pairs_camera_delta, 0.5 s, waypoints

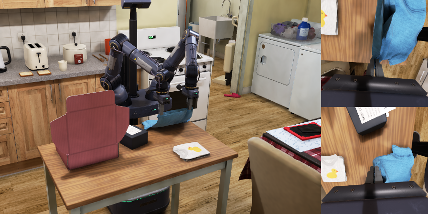R 3 33 1986, -3 92 38, -49 -35 80, 2. L 173 2 2075, -3 92 39, -49 -35 79, 3. Base. Camera 943, 3 -92 -38

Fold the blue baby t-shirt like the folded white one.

R: position x=+21 y=+50 z=-18 rotation rx=-0.2 ry=+0.2 rz=-0.1 grip=-1 | L: position x=+23 y=+50 z=-18 rotation rx=-0.2 ry=+0.1 rz=-0.1 grip=-1 | base forward=+0 left=+0 turn_left=+0.0
